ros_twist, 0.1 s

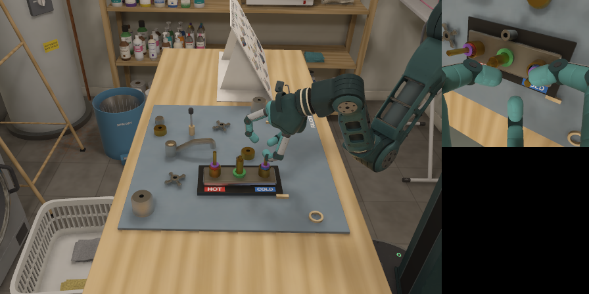R 475 243 116, 43 -4 -90, -90 9 -44, 32, tips 0 -24 136, 21 12 136, -21 12 137. Base. Camera 390 1001 680, 19 -78 -60, -97 -25 1

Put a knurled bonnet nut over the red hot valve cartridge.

twist: {linear: {x: 0.000, y: 0.000, z: 0.000}, angular: {x: 0.00, y: 0.00, z: 0.00}}
gripper: {position: 0.065}
thumb: {thumb_x: 0.000, thumb_y: -0.150, thumb_z: 0.080}
index: {index_x: 0.160, index_y: 0.100, index_z: 0.090}
middle: {middle_x: -0.160, middle_y: 0.100, middle_z: 0.090}
cmd_vel: {linear: {x: 0.000, y: 0.000}, angular: {z: 0.00}}
